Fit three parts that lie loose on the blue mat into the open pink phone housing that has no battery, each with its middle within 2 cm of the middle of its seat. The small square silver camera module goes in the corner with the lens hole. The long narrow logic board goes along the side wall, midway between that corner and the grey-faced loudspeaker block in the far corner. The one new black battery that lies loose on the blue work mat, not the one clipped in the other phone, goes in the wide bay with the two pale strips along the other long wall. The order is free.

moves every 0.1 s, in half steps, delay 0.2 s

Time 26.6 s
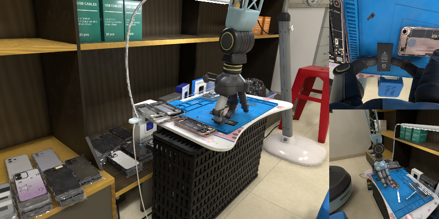C520 R555581452499600504561497579031t500472658i530625657m500526660r470625657e565400420

Rt500501500i500498502m500499500r500498502
hold
Rt500502500i500501499r500502499
Rt500501500
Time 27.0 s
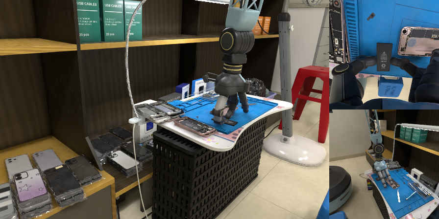C520 R555581452499600504561497579031t500471658i530624658m500525660r470624658e565400420

R500498500m500498499r500499500
R500496500i500501499
R500490500
R500484500i500502498r500502498
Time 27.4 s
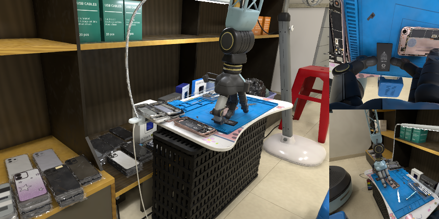C520 R555580452499600504561497579031t500471658i530621661m500525660r470620661e565399420

R500476500
R501472498i500502498
R500476500
R500486500
